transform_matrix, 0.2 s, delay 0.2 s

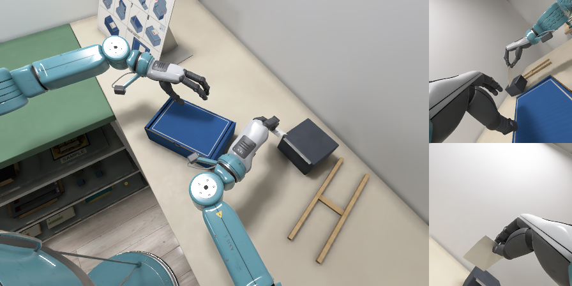R 644 -115 176, 83 -6 -55, 54 -8 83, 0, tips 15 42 124, 21 53 125, 4 55 125. L 627 112 134, 24 -52 -82, -35 74 -57, 73, tips 15 -3 124, 21 -90 126, 4 -91 125. Base. Camera 309 -206 644, 41 30 -86, 62 -78 2
right matrix: 0.098 0.545 0.833 0.644 0.995 -0.081 -0.064 -0.115 0.033 0.835 -0.550 0.176; gripper: 0.000; thumb: 0.015 0.042 0.124; index: 0.021 0.053 0.125; middle: 0.004 0.055 0.125
left matrix: -0.906 -0.347 0.241 0.627 -0.422 0.743 -0.520 0.112 0.001 -0.573 -0.820 0.134; gripper: 0.073; thumb: 0.015 -0.003 0.124; index: 0.021 -0.090 0.126; middle: 0.004 -0.091 0.125
base: 0.000 0.000 0.000

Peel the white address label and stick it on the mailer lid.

right matrix: -0.107 0.521 0.847 0.602 0.994 0.064 0.086 -0.006 -0.010 0.851 -0.524 0.174; thumb: 0.016 0.047 0.122; index: 0.021 0.048 0.123; middle: 0.004 0.054 0.124
left matrix: -0.906 -0.347 0.241 0.627 -0.422 0.743 -0.520 0.112 0.001 -0.573 -0.819 0.134; thumb: 0.014 -0.003 0.125
